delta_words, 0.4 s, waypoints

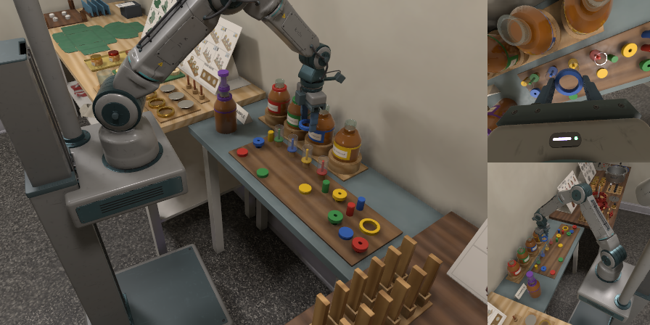R 192 643 1027, 0 100 0, 30 0 -95, 54. Base. Camera 816, -1 61 79, 100 2 0

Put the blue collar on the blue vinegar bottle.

R right 51 up 47 away 77 ccw 14 close 10 B500500500
